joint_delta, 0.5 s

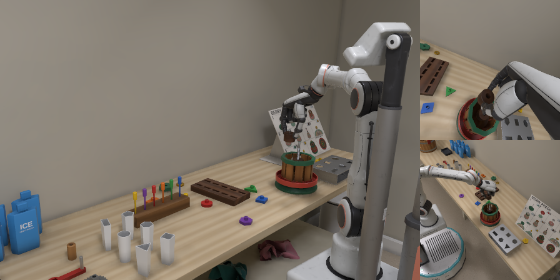R joints 38 -1 96 9 64 -53, 558 -257 254, 4 8 -100, 98 -17 3, 24, tips 21 36 176, 22 98 178, 9 64 89, -15 61 80, -32 59 72. Torso joints 320. Base. Camera -536 1112 734, 73 -62 -29, -64 -77 2

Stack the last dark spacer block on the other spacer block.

R557530471516530428485t502520495i502479495m500500500r500500500l501500500
